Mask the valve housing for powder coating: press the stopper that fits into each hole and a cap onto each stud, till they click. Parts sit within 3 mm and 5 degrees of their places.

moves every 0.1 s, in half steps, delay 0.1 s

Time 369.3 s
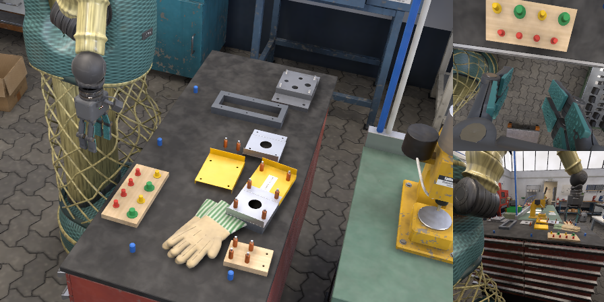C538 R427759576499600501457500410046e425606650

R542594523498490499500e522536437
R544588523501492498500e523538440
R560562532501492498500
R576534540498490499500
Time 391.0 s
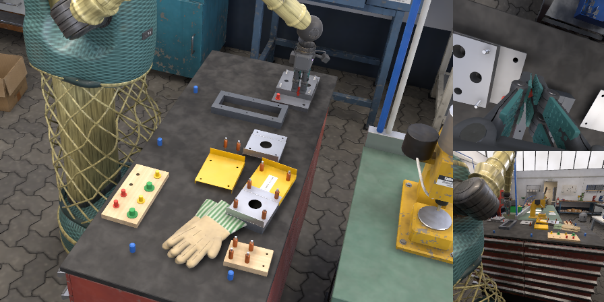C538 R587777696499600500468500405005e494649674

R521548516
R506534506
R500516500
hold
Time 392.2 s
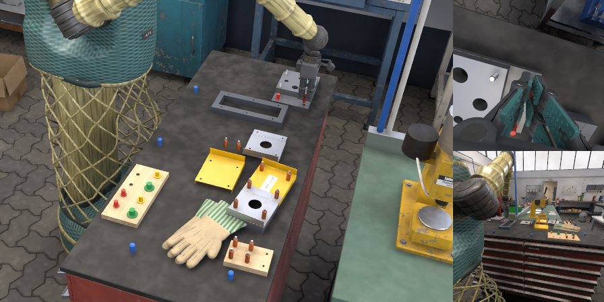C538 R590787699500600500468500405005e498654676

R499506502
R499512502
R499518502
R500520500
R500524500
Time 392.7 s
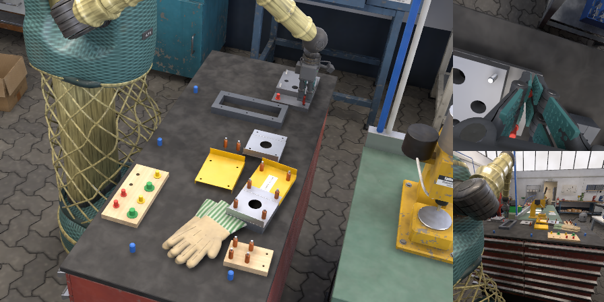C538 R590790699500600500468500405005e499656676

R500526500
R498530499
R498532499
R498534499
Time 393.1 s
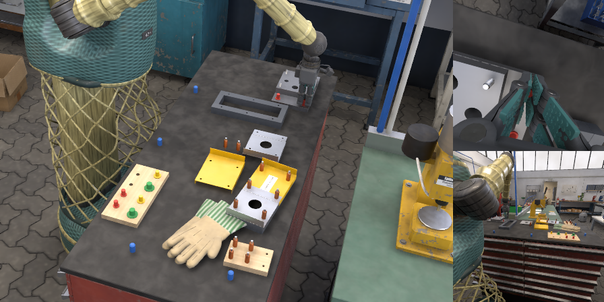C538 R591792699501600500468500405004e500658677

R498530499
R498514499
R498498499
R497494501
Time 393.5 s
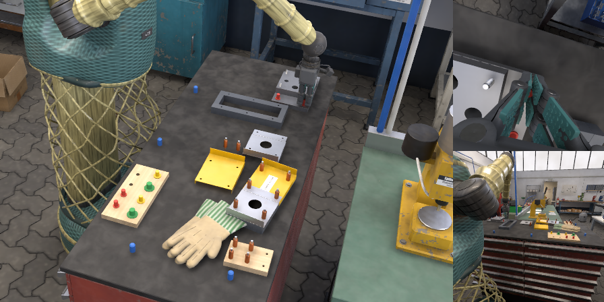C538 R591792699500600500468501405004e500658677

R497492501
hold
hold
R498492499500500500524
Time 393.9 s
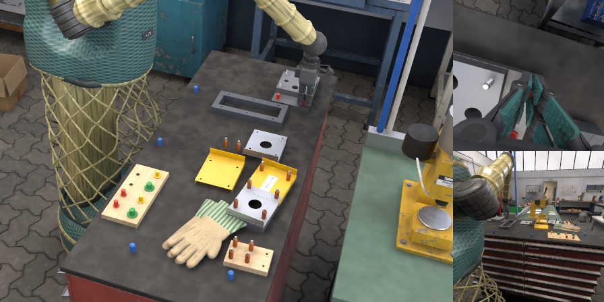C538 R591792699500600500468500405004e500657677

hold
hold
hold
R500486500e495494493
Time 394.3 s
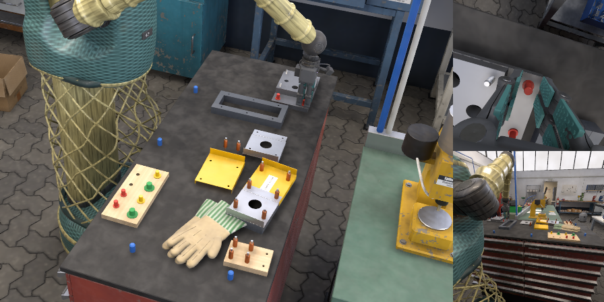C538 R590791699501600500468500405030e499657677

R498458499e485478490
R482438483
R453438461
R432454441
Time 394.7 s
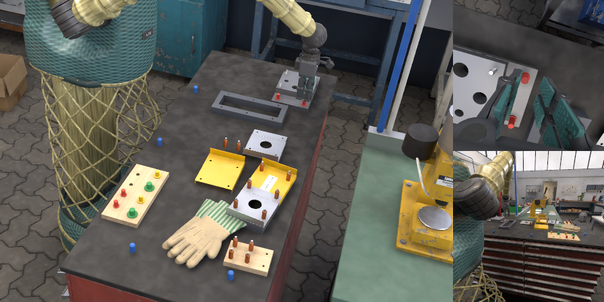C538 R586781695501600500468500405030e493648673

R423472432
R420488428
R419496427e449462443
R417498426
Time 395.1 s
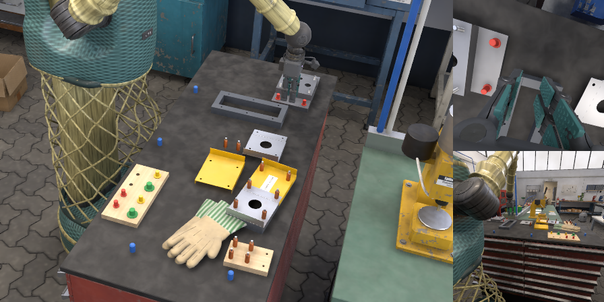C538 R569777680501600500468500405030e481637662

R417500426
R417500426
R419500427
R419500427e446478449
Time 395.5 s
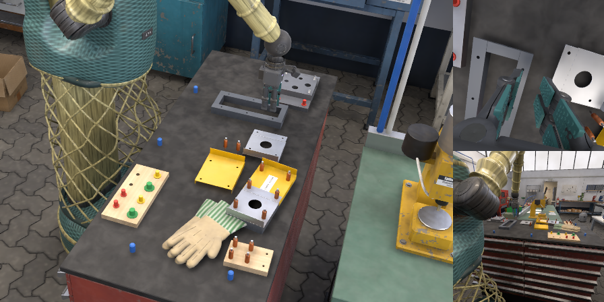C538 R551777663501600500468501405030e469630652

R419500427
R419500427
R419500427
R419500430
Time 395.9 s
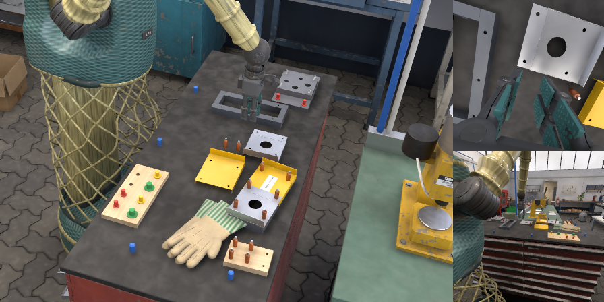C538 R534777647501600500469501405030e456625641

R418500429e437488453
R419500427501500503500
R419500427
R419500427
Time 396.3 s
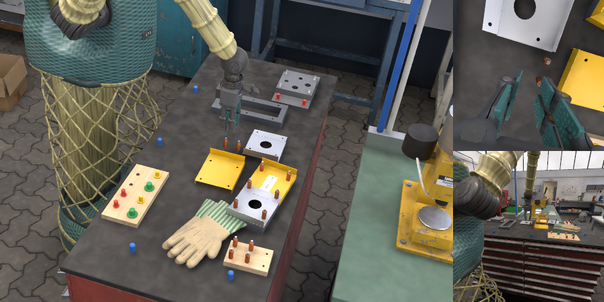C538 R516777631501600501468501405030e442623631

R418500429
R418500429e431494463
R419500427e428498461
R419500427e426500465
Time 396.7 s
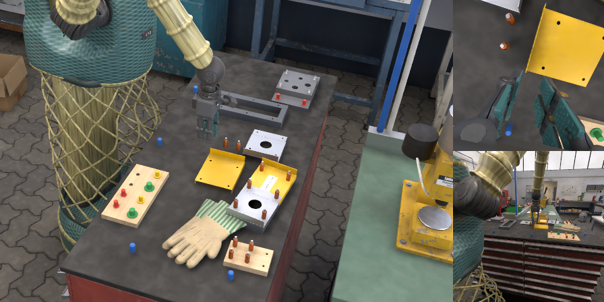C538 R498777616501600501468501405030e426622622

R420500428e427502468
R420498428e426504469
R419498427e425504471
R419500427e424508473
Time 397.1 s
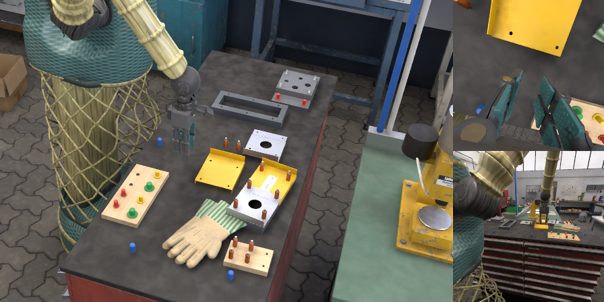C538 R483777602501600501468501405030e413623616

R419500427e423510475
R420500428e421512478
R420500428e422514481
R419502427e425516483
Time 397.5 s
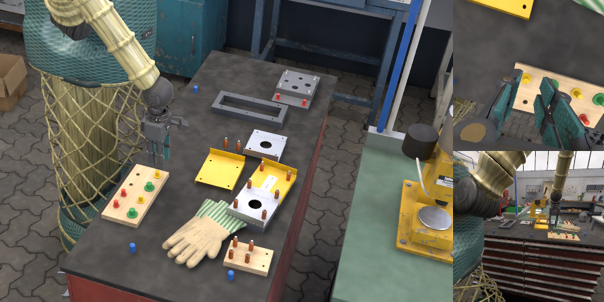C538 R463777584501600501468501405030e390626608

R419506427e430518483
R425512433e441520482
R436520441e458522482
R455524458e477520483
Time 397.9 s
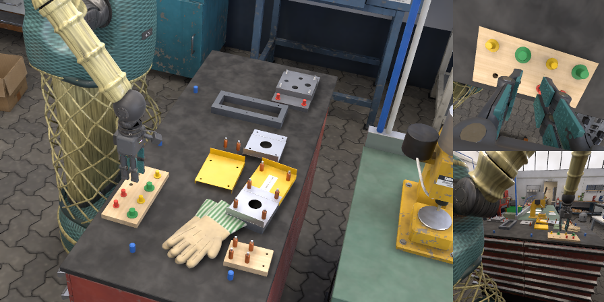C538 R449779571501600501469501405030e378630605

R476524476e498516487
R492518489
hold
hold
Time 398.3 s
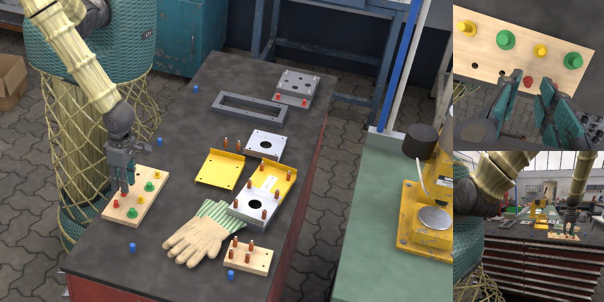C538 R444784566500600500468500405030e375634602

R499498502
hold
R499508502
R501524503
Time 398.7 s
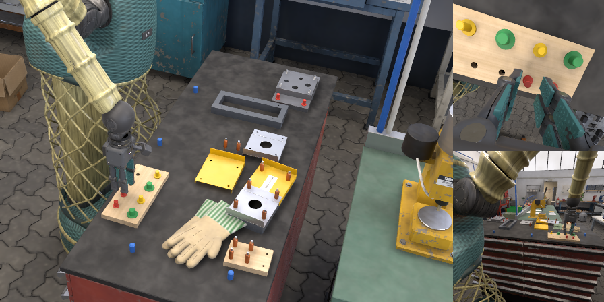C538 R444784566500600500468500405030e375634602

R501534503
R502534501
R500524500
R500510500
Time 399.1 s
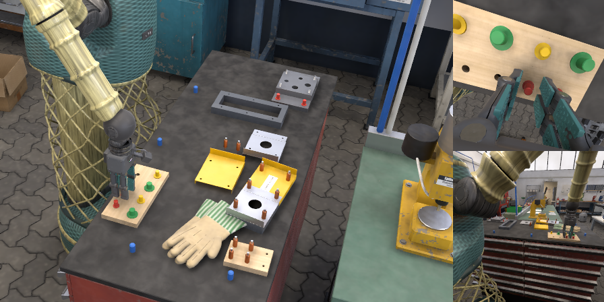C538 R444792566500600500468500405030e380637599

hold
hold
hold
hold
R501498503
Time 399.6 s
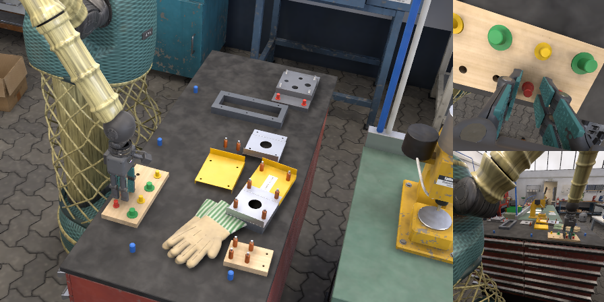C538 R444792566500600500468500405030e380637599

hold
hold
hold
R502500501500500500470
hold
